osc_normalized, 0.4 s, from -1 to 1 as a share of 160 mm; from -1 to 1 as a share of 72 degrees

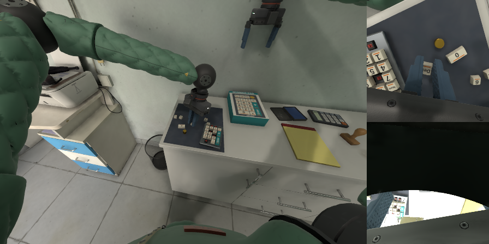R 741 -407 325, 0 0 -100, 0 -100 0, 110. L 537 -95 67, -12 18 -98, 81 58 0, 15. Camera 143 -13 465, 71 -7 -70, -11 -99 0

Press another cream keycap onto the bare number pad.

[0.001, 0.003, 0.000, 0.000, 0.000, 0.000, -1.00, -0.032, -0.556, -0.004, 0.006, 0.002, 0.310, 0.82]
